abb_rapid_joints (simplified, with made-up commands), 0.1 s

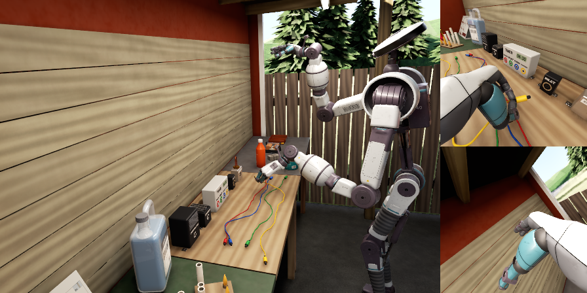R joints 75 10 -19 117 0 -90 93, 745 -81 1612, 80 56 -20, 60 -76 25, 119, tips 21 -14 152, 30 130 154, 6 130 155. L joints 11 12 -3 113 -25 -81 96, 638 351 878, 56 -7 -82, -15 -99 -2, 0, tips 24 -46 133, 28 -67 135, 9 -55 80. Torso joints 555. Base. Camera -206 1795 1599, 59 -76 -28, -80 -60 -7
T_ROB_R: MoveAbsJ [74.7,10.2,-19.1,116.5,0.3,-90.0,92.9], v10, fine, tool0;
T_ROB_R: g_MoveTo 119.0;
T_ROB_R: Set_thumb [21.3,-13.6,151.9];
T_ROB_R: Set_index [29.9,129.6,153.6];
T_ROB_R: Set_middle [5.8,130.3,154.5];
T_ROB_L: MoveAbsJ [11.4,12.1,-3.5,113.5,-25.1,-81.0,96.4], v10, fine, tool0;
T_ROB_L: g_MoveTo 0.0;
T_ROB_L: Set_thumb [24.3,-45.8,133.3];
T_ROB_L: Set_index [27.6,-67.2,135.3];
T_ROB_L: Set_middle [8.5,-55.3,79.7];
Set_torso [555.5];
Set_base [0.0,0.0,0.0];

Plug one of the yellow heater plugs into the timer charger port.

T_ROB_R: MoveAbsJ [74.6,10.2,-19.2,116.5,0.3,-90.1,92.9], v40, fine, tool0;
T_ROB_R: Set_thumb [21.2,-13.5,151.9];
T_ROB_R: Set_index [30.0,129.5,153.6];
T_ROB_R: Set_middle [5.7,130.2,154.5];
T_ROB_L: MoveAbsJ [13.0,13.0,-1.6,109.7,-28.2,-82.8,104.2], v300, fine, tool0;
T_ROB_L: Set_thumb [24.8,-50.8,131.1];
T_ROB_L: Set_index [28.6,-61.9,132.6];
T_ROB_L: Set_middle [8.5,-56.3,78.8];
Set_base [-0.1,0.0,0.0];
